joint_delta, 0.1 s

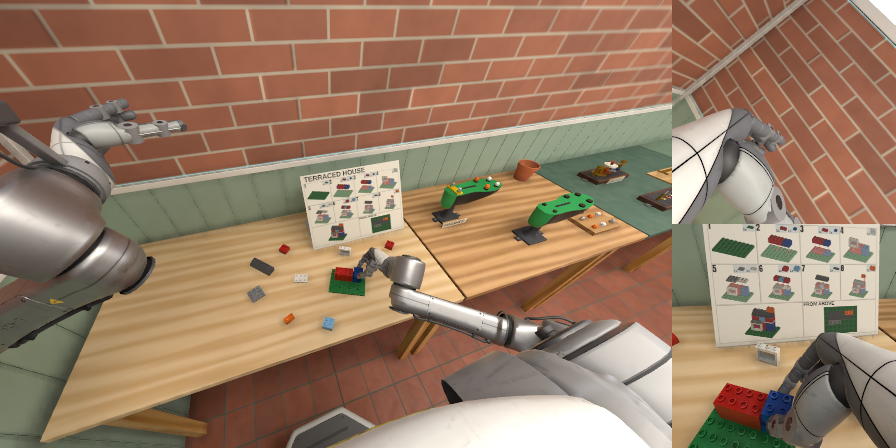R joints -1 48 -37 119 2 -53 99, 526 -273 59, 23 47 -85, 87 -49 -3, 15, tips 15 27 134, 17 68 135, 7 49 67, -11 46 60. L joints 52 48 -41 144 -4 -88 157, 589 114 600, 70 -71 2, -71 -70 -1, 104, tips 9 10 133, 25 -112 135, 6 -113 135, -11 -113 131. Torso joints 821. Camera 131 -30 723, 67 -26 -69, -36 -93 0

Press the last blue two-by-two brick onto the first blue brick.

R499499500498500502499485t505542482i508461479m500500500r500499501 L500500500499500501500500
